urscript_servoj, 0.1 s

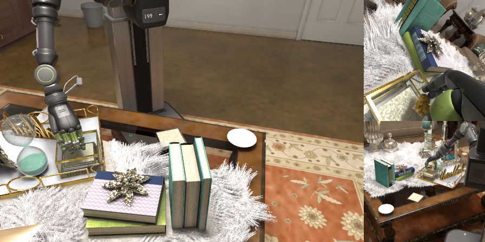R joints 136 57 -19 84 42 -17 -102, 454 -453 636, 0 0 -100, 100 5 0, 60, tips 16 12 114, 25 88 113, 6 88 114, -11 89 111, -28 88 95. Torso joints 601. Camera 1198 -518 1221, -68 42 -60, 51 86 2
servoj([2.3777, 1.0021, -0.3250, 1.4578, 0.7318, -0.3012, -1.7800])
rq_move(72)
set_thumb([0.016, 0.012, 0.114])
set_index([0.025, 0.088, 0.113])
set_middle([0.006, 0.088, 0.114])
set_ring([-0.011, 0.089, 0.111])
set_little([-0.028, 0.088, 0.095])
set_torso([0.601])

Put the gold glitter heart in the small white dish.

servoj([2.3842, 0.9993, -0.3335, 1.4599, 0.7305, -0.3052, -1.7773])
rq_move(71)
set_thumb([0.017, 0.012, 0.114])
set_little([-0.028, 0.088, 0.096])
